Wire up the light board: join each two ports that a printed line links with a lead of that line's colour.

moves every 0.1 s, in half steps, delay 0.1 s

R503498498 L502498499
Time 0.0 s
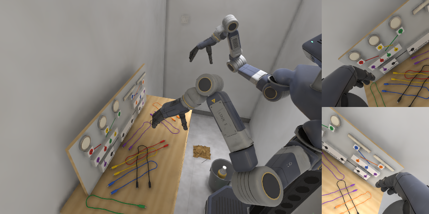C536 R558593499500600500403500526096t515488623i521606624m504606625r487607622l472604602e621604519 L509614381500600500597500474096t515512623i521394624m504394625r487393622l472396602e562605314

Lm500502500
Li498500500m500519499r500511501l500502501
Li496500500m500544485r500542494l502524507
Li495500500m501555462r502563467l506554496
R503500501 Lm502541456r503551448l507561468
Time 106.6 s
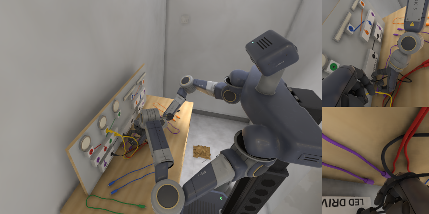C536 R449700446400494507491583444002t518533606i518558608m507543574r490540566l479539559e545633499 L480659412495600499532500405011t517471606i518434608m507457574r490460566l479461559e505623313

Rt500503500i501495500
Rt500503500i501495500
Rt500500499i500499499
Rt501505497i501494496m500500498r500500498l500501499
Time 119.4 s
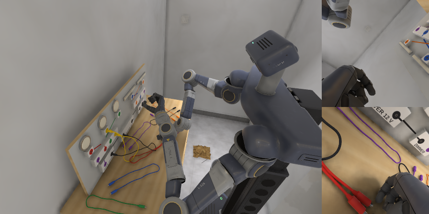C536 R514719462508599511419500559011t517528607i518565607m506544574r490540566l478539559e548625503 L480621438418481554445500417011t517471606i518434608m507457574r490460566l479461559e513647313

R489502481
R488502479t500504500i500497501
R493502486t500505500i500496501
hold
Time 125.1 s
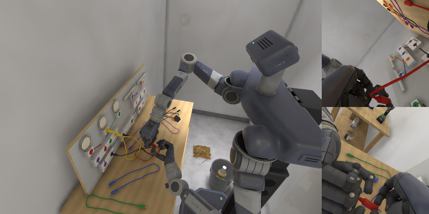C536 R487670404495600503445500416001t518535606i518557608m506545563r490543556l478542551e538594490 L491666402419473552446500416010t517471606i518435608m507457574r490460566l479461559e568670294

L491508508505500507500i500505500
L496504505501500504500i501505500
Li501505500
Lt501498500i501506500
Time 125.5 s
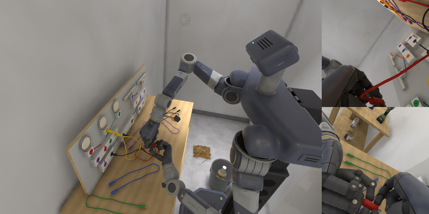C536 R487670404495600503445500416001t518535606i518557608m506545563r490543556l478542551e538594490 L490667403420469551446499416003t517467607i518441609m507457574r490460566l479461559e567672297

Lt500500499i500503498
L500500500t501494497i501508496m500500498r500500498l500500499
Lt501489494i502511493m500500497r500500497l501500497
Lt502488494i503512493m500500497r500500497
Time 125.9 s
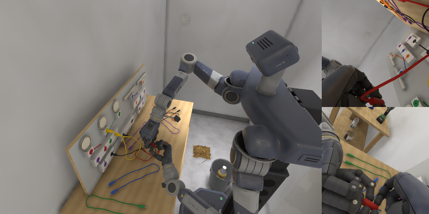C536 R487670404495600503445500416001t518535606i518557608m506545563r490543556l478542551e538594490 L490667404420469551446499416001t517466606i518443608m507457573r490460565l478461559e567672296

Ri501494496 Lm500500497r500500497l501499497
Rt500504499 Lm500500497r500500497l501499498
Rt500505498 Lm500500497r500500497l500499498
Rt500504498i501495497 Lm500500497r500500497l500500498
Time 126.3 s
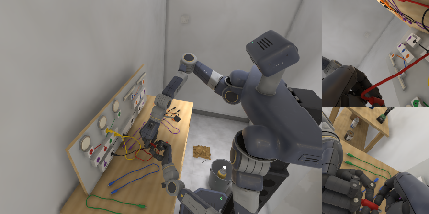C536 R487671404495600503445500416001t517535606i518557608m506545563r490543556l478542551e538594490 L490667404420469551446499416000t518465606i518443608m507456568r490460561l479460555e567672297

R501498502t500501499i500498499
Rt500499500i500501500 Lm500500497r500499497l500499498
Rt501497500i500502500
R501496502t501496500i500503500
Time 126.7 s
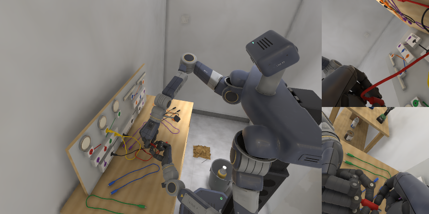C536 R487670404495600503445500416003t517534606i518559608m506545563r490543556l478542551e538594490 L489667403420469551446499416000t518465606i518443608m507456565r490459557l479459552e567672297

R499490503t500495501i499504500 Lt501489494m500499498r499499499l500499499
R499482503t499493500i499509499m500499505r500498504l501498502
R498474504t499494501m500498507l500499503
R496470505t499496500i499505500m500499509r500498507l501498506 Lr500498499
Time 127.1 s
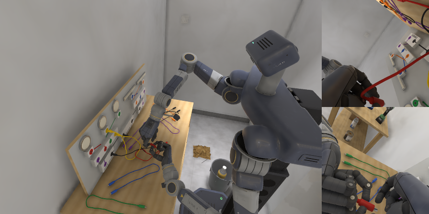C536 R486667405495600503445500417014t517527606i517567607m506543567r490541558l478540553e539594491 L489667403420469551446499416001t518465606i518443608m507455563r490458557l478458551e567672297

R498478504t500499500r500500504e502508506
Rm500501504r500500502l500500503e497524507
Rt500503500i500498500m500500502r500499504l500500503e496536508
R499494503t500503499i500497499m500500501r500499503 L497500499497498502500
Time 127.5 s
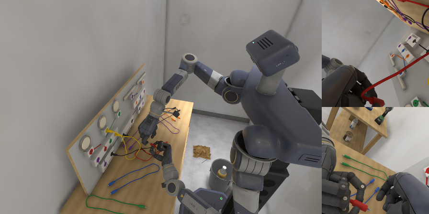C536 R486664405495600503445500416015t517526606i517569608m506544573r490541563l478540558e539597493 L489667403420469551446499416001t518465606i518443608m507455563r490457556l478458551e567672297

R498488504500502500500t500501500i500498500m500500501r500500503 L491502497492498503500
R501484512500506500500t500502499i500497499 L479506495483496504500
R505486521500512500500t500499500i500499500 L465508492476492504500
R512490535501522502500t500501499i500497499 L450510488467488506500
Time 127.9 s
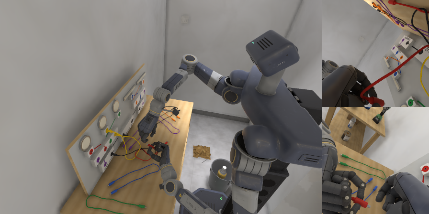C536 R485662407496600503442500418011t517528606i517566607m506543574r490540566l478539560e540597494 L485669403419472552449490415001t518465606i518443608m507455563r490457556l478458551e564671295

R520494550501532502500t500500501i500500501 L438514487459486507500
R527504564503540501500t500503499i500497499m500500499r500500499l501500499e540484533 L432514486452484509500
R533514572503548501500t500500501i500501501m499500500r500499500l501500500e541518545 L429516486450482508500
R538520576501552502500i500501500e543536548 L426516488451480507500
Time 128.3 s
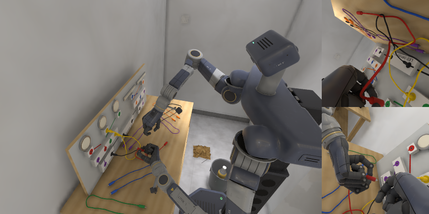C536 R491663421496600506420500440009t517530606i518564607m506543574r490540566l479539559e549593502 L469673399414486549461457419001t518465606i518443608m507455563r490457556l478458551e542654288

R539524577501554502500m500500501r500500501e542538544 L424514489455478505500
R540524579503556501500e540524533 L428510494462480505500
R540524579503556501500e536512524 L433508498471484503500
R539524577504554499500e533504519 L442506501480490502500
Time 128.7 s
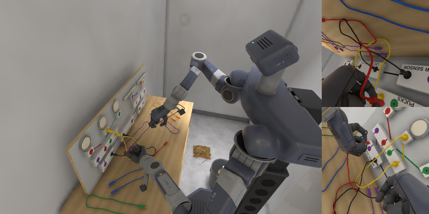C536 R498667436498600508404500472011t517529607i518566608m506543574r490540566l479539560e557598509 L454676398409495540473435429001t518465606i518443608m507455563r490457556l478458551e524636291

R539524577504554499500e529506517 L453502503488494501500
R539524577504556499500e526510516 L466500504
R541524576503556501500e526510513 L481500504498498501500
R539526577504554499500e522510511 L492500503
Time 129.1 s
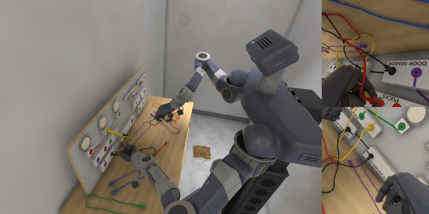C536 R506673454501599510401500513011t517529607i518566608m506543575r490540566l479539560e564600513 L444676398407497537476430433001t518465606i518443608m507455563r490457556l478458551e514626298

R539524577503554498500e526512513
R538522576503552498500e525514512 L502498499
R537522571503550498500e525514512
R531520562503544498500e520510511
